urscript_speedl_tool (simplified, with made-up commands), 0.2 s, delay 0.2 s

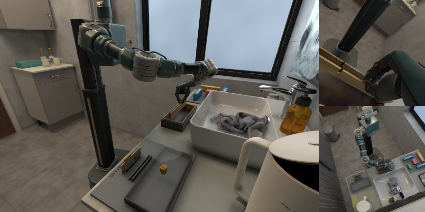R 123 327 783, -6 100 5, -87 -8 49, 0, tips 15 39 124, 24 54 126, 6 54 125, -9 38 59, -21 40 53. Base. Camera 426, 0 42 91, 100 0 0

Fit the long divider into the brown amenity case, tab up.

speedl(in_tool([0.000, 0.001, -0.006, 0.00, -0.03, 0.00]), a=5)
rq_move(255)
set_thumb([0.000, 0.000, 0.000])
set_index([0.000, 0.000, 0.000])
set_middle([0.000, 0.000, 0.000])
set_ring([0.000, 0.000, 0.000])
set_little([0.000, 0.000, 0.000])
set_base([0.000, 0.000, 0.00])
